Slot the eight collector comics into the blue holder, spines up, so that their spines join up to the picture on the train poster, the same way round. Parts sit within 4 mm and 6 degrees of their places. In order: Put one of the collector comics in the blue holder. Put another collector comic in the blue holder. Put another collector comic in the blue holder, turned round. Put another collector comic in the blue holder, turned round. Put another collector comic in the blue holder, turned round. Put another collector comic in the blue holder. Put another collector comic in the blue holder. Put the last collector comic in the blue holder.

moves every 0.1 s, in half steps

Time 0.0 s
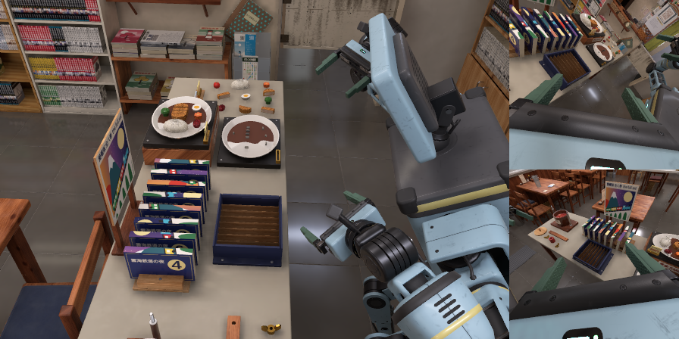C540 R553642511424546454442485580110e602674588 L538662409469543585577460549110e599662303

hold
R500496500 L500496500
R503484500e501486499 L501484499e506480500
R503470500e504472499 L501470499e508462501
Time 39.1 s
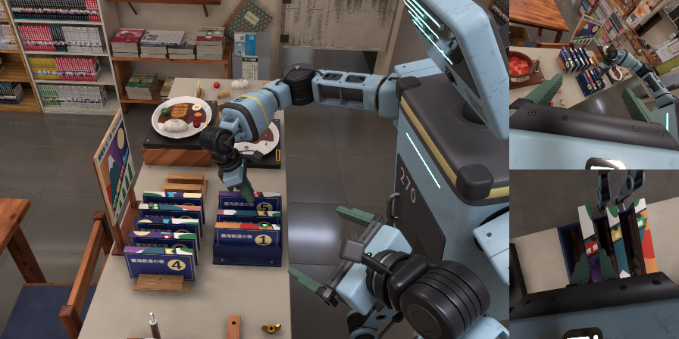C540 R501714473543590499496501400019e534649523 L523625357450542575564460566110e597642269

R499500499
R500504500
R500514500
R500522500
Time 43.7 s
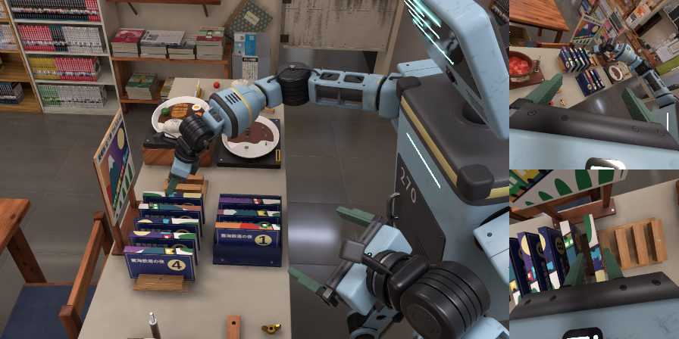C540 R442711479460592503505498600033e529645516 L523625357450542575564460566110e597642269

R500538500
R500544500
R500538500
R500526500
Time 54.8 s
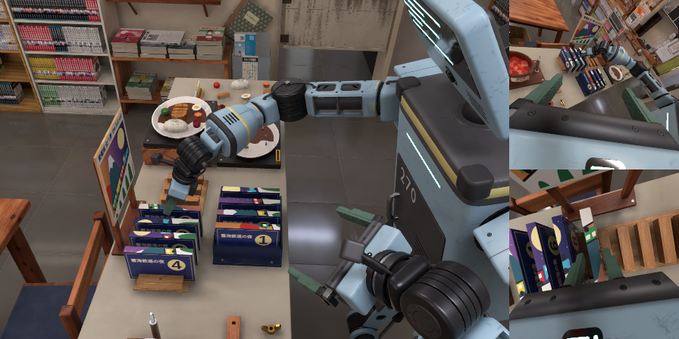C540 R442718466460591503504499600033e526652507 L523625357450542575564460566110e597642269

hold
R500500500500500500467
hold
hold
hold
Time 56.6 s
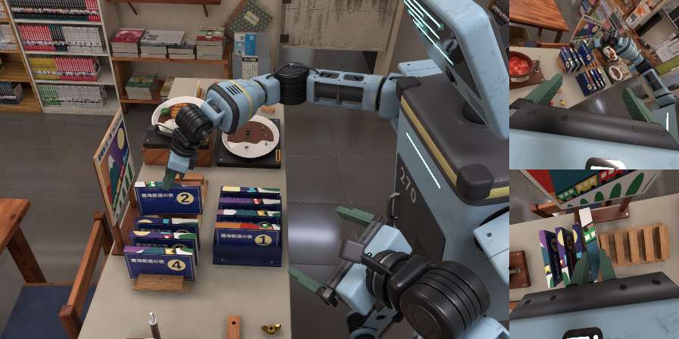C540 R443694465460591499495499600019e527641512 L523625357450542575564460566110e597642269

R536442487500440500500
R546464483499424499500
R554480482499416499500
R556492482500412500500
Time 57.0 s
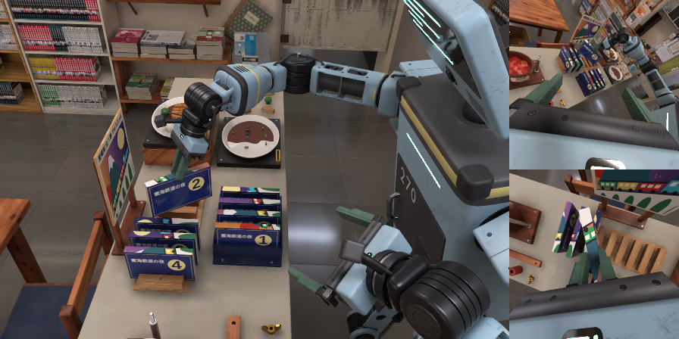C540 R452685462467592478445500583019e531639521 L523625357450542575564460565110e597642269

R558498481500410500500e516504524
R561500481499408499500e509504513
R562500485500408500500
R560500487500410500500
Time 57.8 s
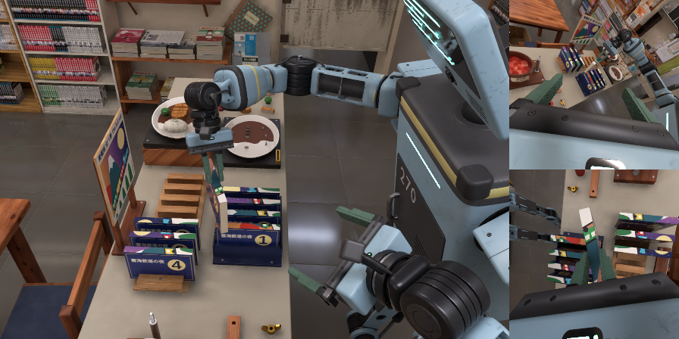C540 R479684456517591463407502463019e532642521 L523625357450542575564460566110e597642269

R561500494500410500500
R560500495500410500500
R555502496500412500500e486492475
R550504499500418500500e489482478
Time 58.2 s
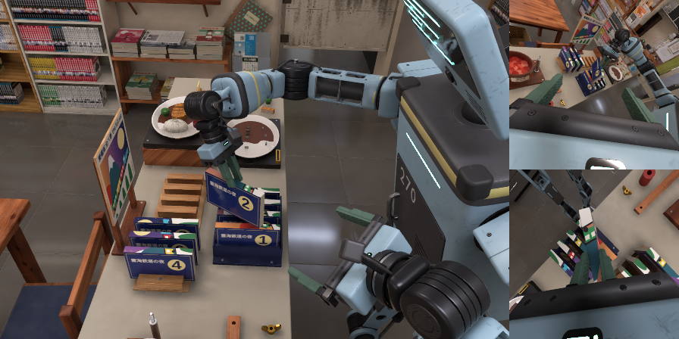C540 R490684455535591478444502417019e529641516 L523625357450542575564460566110e597642269

R543508500500426500500e490478482
R534512499500444500500e492480488
R524516500501462499500e495484491
R511508501500480500500e498488494
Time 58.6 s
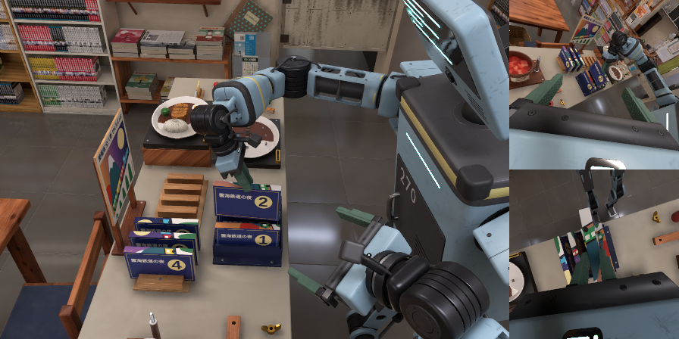C540 R498687455542591497489502401019e527637513 L523625357450543575564460566110e597643269

R504504499500492500500e500496497
hold
R500500500
R500500500500500500500
hold
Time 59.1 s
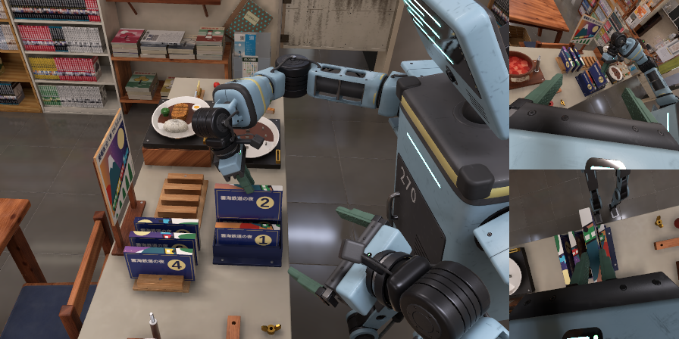C540 R500688455542591500496502400019e527637513 L523625357450542575564460566110e597642269

R500498500
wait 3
R500506500
R500516500
R500540500
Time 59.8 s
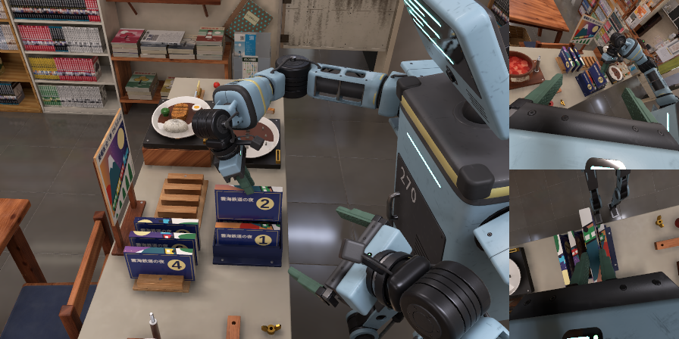C540 R500689455542591500496502400019e527638513 L523625357450542575564460566110e597642269

R500562500
R500574500
R500574500
R500562500
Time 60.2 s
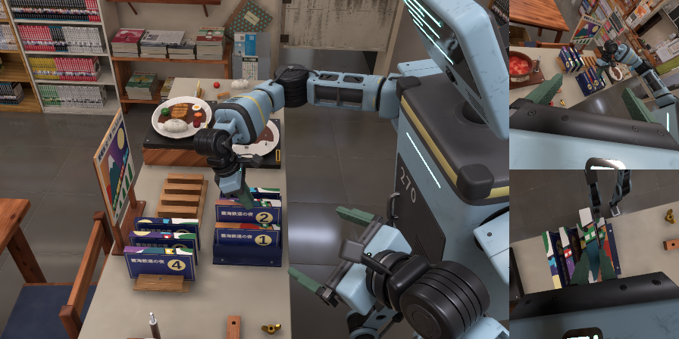C540 R500704455543591500496502400019e527645512 L523625357450543575564460566110e597642269

R500544500
R500524500
R500510500
R500502500
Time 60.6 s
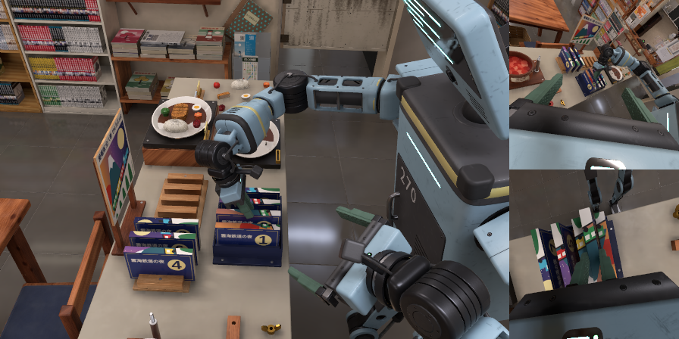C540 R500711455542591500496502400019e527648511 L523625357450542575564460566110e597642269

hold
hold
R500502500
R500506500
R500516500
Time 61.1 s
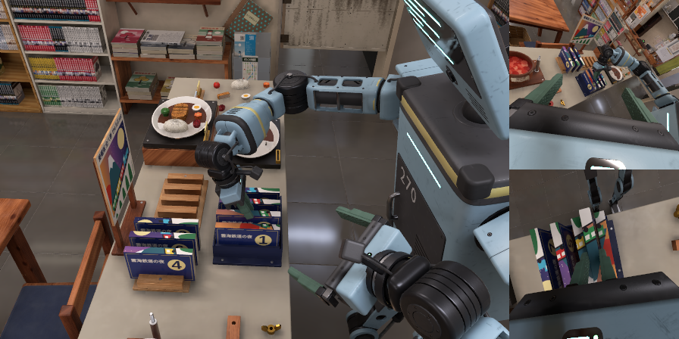C540 R500712455543591500496502400019e527649511 L523625357450542575564460566110e597642269

R500522500
R500518500
R500512500500500500514
hold
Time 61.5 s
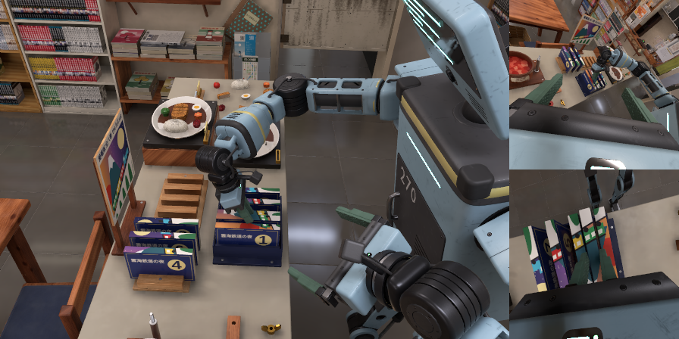C540 R500716455542591500496502400028e528650511 L523625357450542575564460566110e597642269

hold
hold
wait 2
R500496500
R499492499500502500500
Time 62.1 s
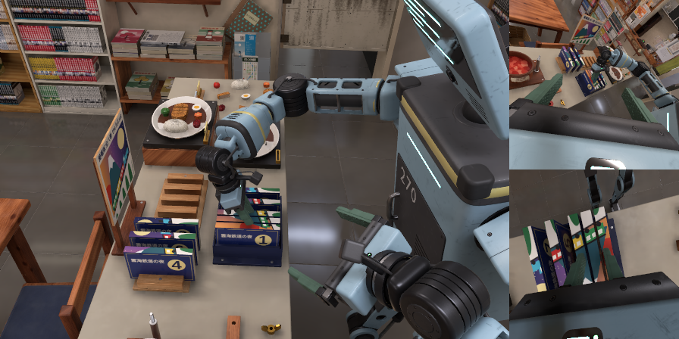C540 R500715455543591500496502400033e528650511 L523625357450542575564460566110e597642269

R496480496500508500500
R491470492500516500500e497480503
R478462487500534500500
R466462480500554500500
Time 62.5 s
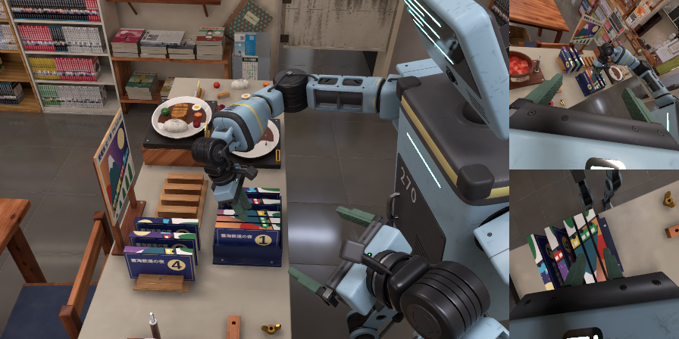C540 R496709452542591492477502403033e527647511 L523625357450542575564460566110e597642269

R454472469499576499500
R440482462499592499500
R433492461499600499500
R430498460499604501500
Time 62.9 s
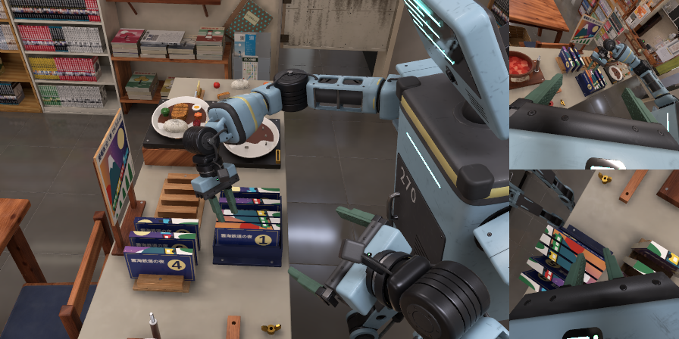C540 R485706445531590470427502432033e527647511 L523625357450542575564460566110e597642269

R427502460499608501500
R427502463499606501500e500494503
R430502466499600501500e497488497
R434502470499596501500
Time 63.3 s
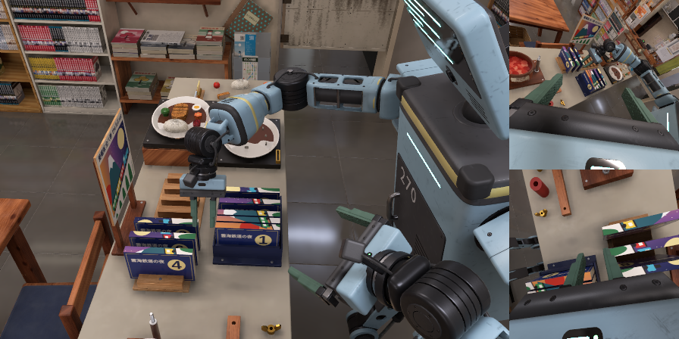C540 R468706437496591458401501512033e527646511 L523625357450542575564460566110e597642269

R436502473499592501500
R439500476500588503500
R440500478500586503500
R442502479500586503500e483506448
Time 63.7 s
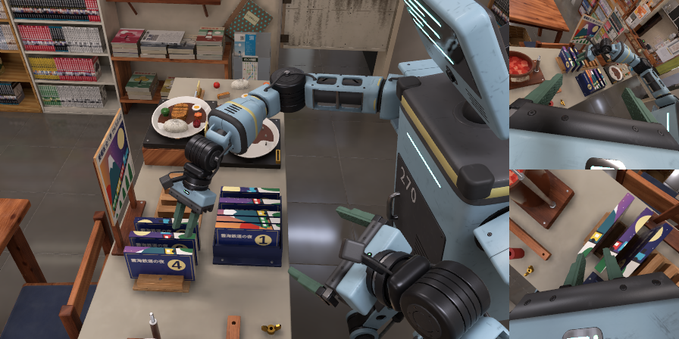C540 R454706432470590470429500571033e524643505 L523625357450543575564460566110e597642269

R443504481500588503500e484528434
R444508482499588501500e482524420
R446508484500586500500
R457510487501570501500
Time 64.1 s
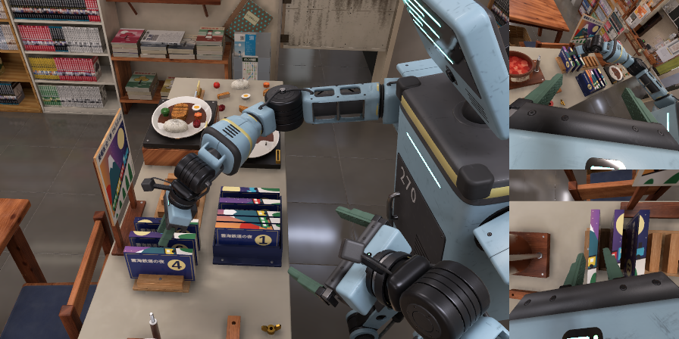C540 R443708428457590494485499599033e521647488 L523625357450543575564460566110e597642269

R471510488501550501500
R485512495501530501500
R493506498501514501500
R497502503500506500500
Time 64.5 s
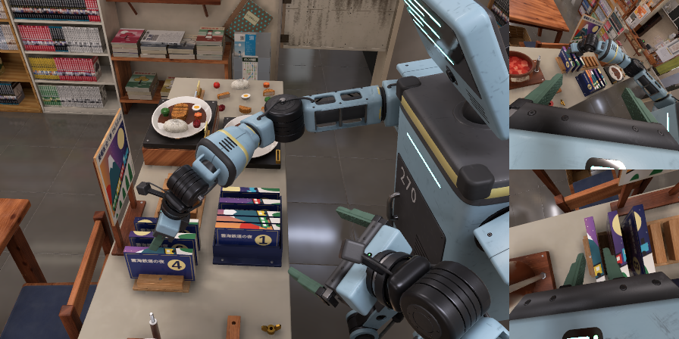C540 R439710427456589503504498600033e520648477 L523625357450542575564460566110e597642269

hold
hold
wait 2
R500508500
R500518500
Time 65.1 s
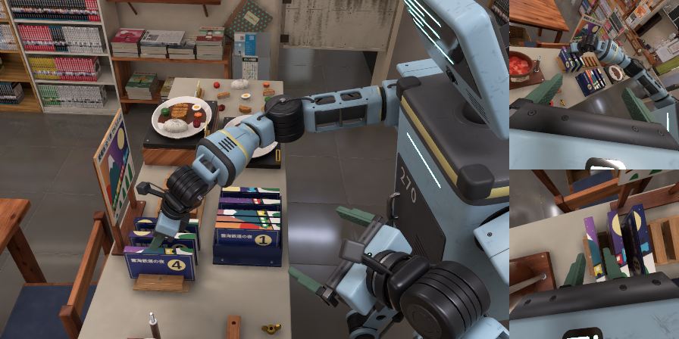C540 R439710427456590503505499600033e520648477 L523625357450542575564460566110e597642269

R501532499
R499540499
R500536500
R500520500
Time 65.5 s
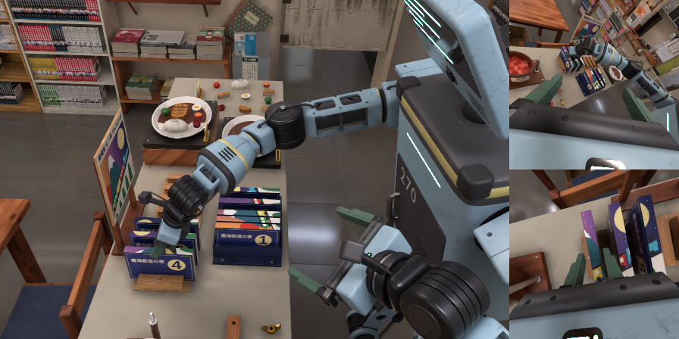C540 R439717427456590503505498600033e521652475 L523625357450543575564460566110e597642269

hold
hold
R500500500500500500467
hold
